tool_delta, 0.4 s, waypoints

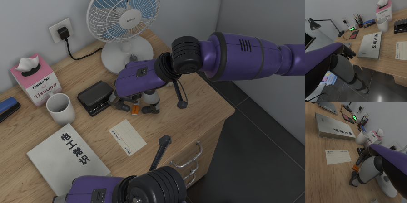R -85 1011 593, -4 100 0, -99 -4 12, 20, tips 29 49 196, 29 114 198, 11 76 130, -17 70 116, -37 68 104. L -153 905 222, 0 100 0, 99 0 -13, 168, tips 26 18 216, 37 -182 218, 7 -183 219, -22 -184 213, -49 -181 180. Camera 1744, -2 85 53, 100 3 0

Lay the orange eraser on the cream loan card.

R500500500500500500493t500506500i501495500m500500500r500500500l501500500 L500500500500500500500
